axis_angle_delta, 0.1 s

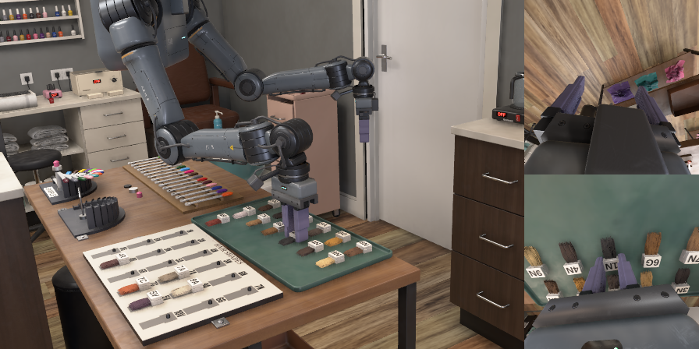R 453 -515 19, 0 0 -100, -70 71 0, 25. L 613 183 55, 0 0 -100, 0 -100 0, 94. Base. Camera 573 -1651 511, -15 94 -30, 99 14 -7

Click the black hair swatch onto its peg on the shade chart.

right position: 0.0 0.0 0.0; gripper: 0.1
left position: 0.0 0.0 0.0
